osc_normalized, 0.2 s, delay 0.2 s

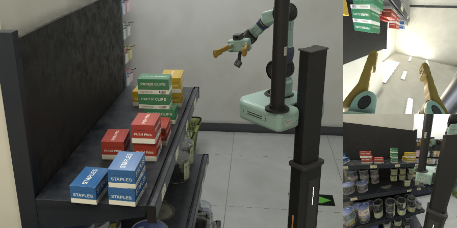R 118 216 1290, -45 89 -7, -89 -44 14, 100. Camera -1269 1475 1738, 77 -54 -35, -59 -81 -3

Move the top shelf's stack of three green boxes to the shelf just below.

[0.001, 0.001, -0.063, 0.000, 0.000, 0.000, -1.00]
